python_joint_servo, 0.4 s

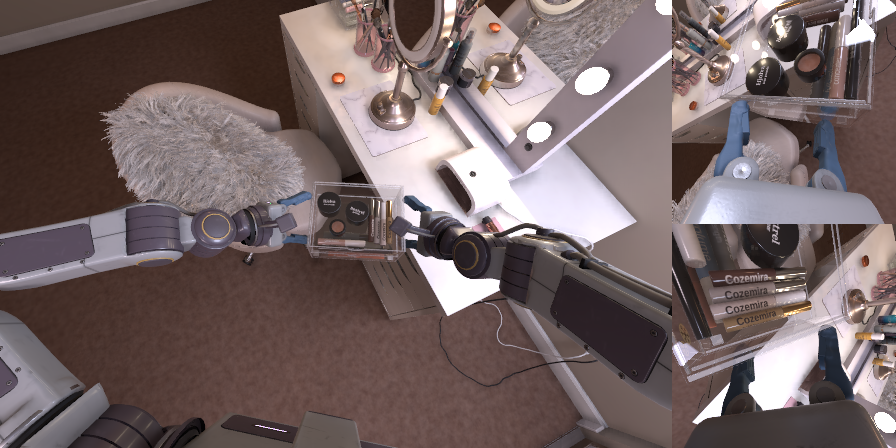R joints 151 0 6 122 -20 6 85, 429 -95 924, 50 42 -76, 81 10 58, 72. L joints 124 57 49 130 18 9 58, 402 106 926, 50 -63 -59, -81 -9 -58, 72. Torso joints 475. Base. Camera 215 10 1412, 36 6 -93, 17 -98 0
right.servo_j([2.632, -0.003, 0.106, 2.135, -0.346, 0.100, 1.483])
right.gripper.move(0.072)
left.servo_j([2.167, 0.997, 0.849, 2.268, 0.314, 0.154, 1.016])
left.gripper.move(0.072)
torso.move(0.475)
base.move(0.000, 0.000, 0.000)

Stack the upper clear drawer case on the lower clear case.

right.servo_j([2.691, -0.083, 0.208, 2.162, -0.280, 0.134, 1.645])
left.servo_j([2.212, 1.082, 0.827, 2.237, 0.330, 0.008, 0.928])
